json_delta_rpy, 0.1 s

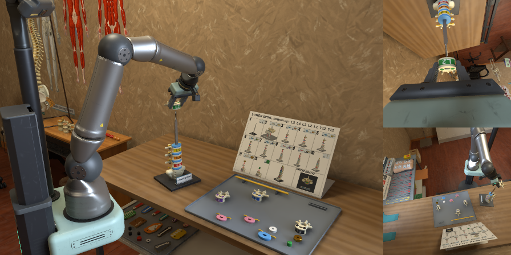R 485 189 359, -4 62 -79, -100 -7 0, 42. Base. Camera -198 -1058 754, 49 81 -33, 85 -52 -1

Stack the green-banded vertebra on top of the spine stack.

{"arm": {"position": {"x": 0.1, "y": -0.2, "z": -3.9}, "grip": 0.31}}
